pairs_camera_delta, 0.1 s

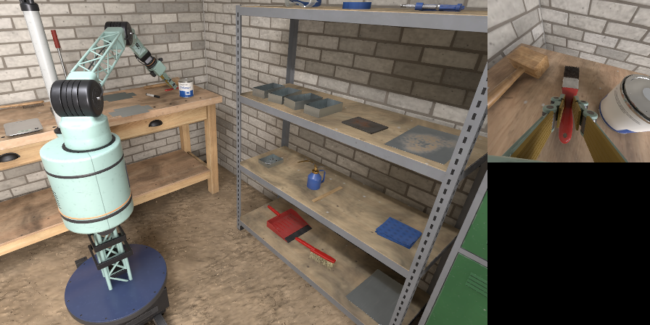R -548 -593 2345, 43 45 78, 74 32 -59, 21. Base. Camera 967, 1 -88 -48

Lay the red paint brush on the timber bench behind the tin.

position x=+1 y=+11 z=+5 rotation rx=+0.0 ry=-0.4 rz=-0.2 grip=-13 | base forward=+0 left=+0 turn_left=+0.0
